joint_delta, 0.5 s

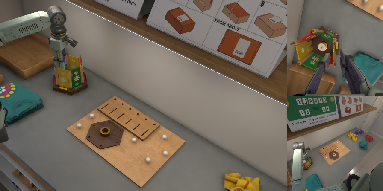R joints -70 107 77 92 72 101 42, 706 187 177, 0 0 -100, -93 -37 0, 28. Torso joints 610. Base. Camera -28 -775 1025, 63 41 -66, 61 -79 9

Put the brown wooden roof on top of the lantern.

R529518484588464482374536 B500500500
